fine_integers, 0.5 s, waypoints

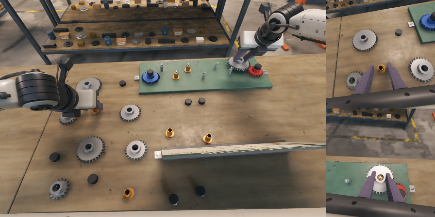R 715 -344 879, 50 -4 -86, -7 -100 0, 31. L 484 244 852, 50 3 -86, 5 -100 -1, 42. Base. Camera 144 -1 1304, 59 -1 -81, -1 -100 0
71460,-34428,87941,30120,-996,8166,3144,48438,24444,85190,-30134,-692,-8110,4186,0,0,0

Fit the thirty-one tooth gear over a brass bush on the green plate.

71500,-34432,86933,30122,-998,8177,0,48402,24407,84653,-30111,-829,-8100,4186,-20,3,-3
